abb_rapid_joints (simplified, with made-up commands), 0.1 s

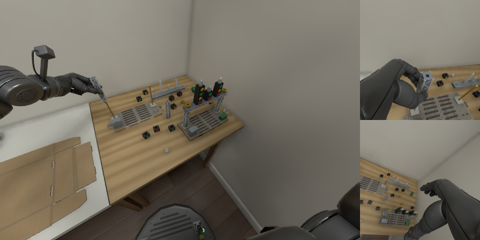R joints 163 26 -99 69 112 -102 43, 435 -146 567, -1 0 -100, 100 0 -1, 96, tips 15 -12 123, 21 106 124, 4 106 125, -13 107 122, -28 104 102. L joints 90 57 -74 102 62 -50 89, 628 194 199, 26 -65 -71, -93 -37 0, 12, tips 15 -32 124, 24 -59 126, 6 -60 125, -10 -43 56, -22 -42 51. Torso joints 191. Base. Head -14 41. Camera 149 -19 510, 62 -18 -76, -24 -97 4
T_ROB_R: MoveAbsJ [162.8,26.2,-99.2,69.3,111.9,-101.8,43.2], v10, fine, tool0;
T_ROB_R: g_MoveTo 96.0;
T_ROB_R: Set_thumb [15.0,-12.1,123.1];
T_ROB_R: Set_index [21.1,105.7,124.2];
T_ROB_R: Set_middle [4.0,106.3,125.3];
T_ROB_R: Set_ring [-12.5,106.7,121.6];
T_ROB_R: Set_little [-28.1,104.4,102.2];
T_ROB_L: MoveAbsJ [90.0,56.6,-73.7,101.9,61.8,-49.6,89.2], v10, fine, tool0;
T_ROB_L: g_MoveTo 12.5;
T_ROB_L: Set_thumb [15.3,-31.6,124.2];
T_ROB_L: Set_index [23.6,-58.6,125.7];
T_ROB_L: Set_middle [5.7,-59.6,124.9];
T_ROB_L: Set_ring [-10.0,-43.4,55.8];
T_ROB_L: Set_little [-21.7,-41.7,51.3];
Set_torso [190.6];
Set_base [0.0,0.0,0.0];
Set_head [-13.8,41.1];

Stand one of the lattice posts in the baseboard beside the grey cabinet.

T_ROB_R: Set_thumb [14.9,-12.0,123.1];
T_ROB_R: Set_index [21.1,105.6,124.3];
T_ROB_L: MoveAbsJ [85.6,56.7,-74.2,102.2,57.6,-46.1,91.0], v300, fine, tool0;
T_ROB_L: g_MoveTo 0.0;
T_ROB_L: Set_thumb [18.3,-53.5,116.2];
T_ROB_L: Set_index [21.5,-46.0,121.2];
T_ROB_L: Set_middle [5.5,-49.8,120.6];
T_ROB_L: Set_ring [-10.1,-43.7,55.5];
T_ROB_L: Set_little [-21.1,-40.8,52.1];
